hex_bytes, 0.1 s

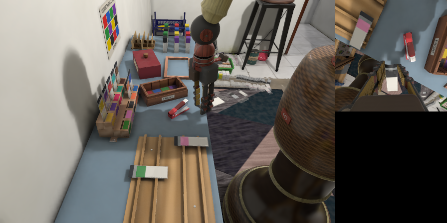R 127 492 610, 8 100 3, -52 1 86, 39. Camera 553, 0 65 76, 100 0 0

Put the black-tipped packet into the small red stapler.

73B8B781D7ED806789B60
